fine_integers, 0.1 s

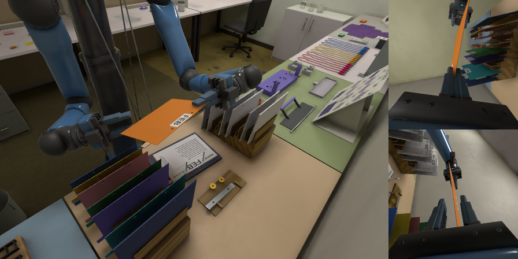R 429 -170 254, 52 82 23, -33 -6 94, 32. L 553 -15 308, -8 -99 -9, 34 5 -94, 5. Base. Camera 869 -364 656, -50 53 -68, 70 72 5
42854,-17018,25391,2481,16176,19023,3215,55255,-1467,30849,4630,21484,-19964,478,0,0,0

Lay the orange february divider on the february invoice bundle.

43570,-15914,25750,2382,16066,19035,3215,55268,-1459,30857,4636,21472,-19972,30,4,10,1
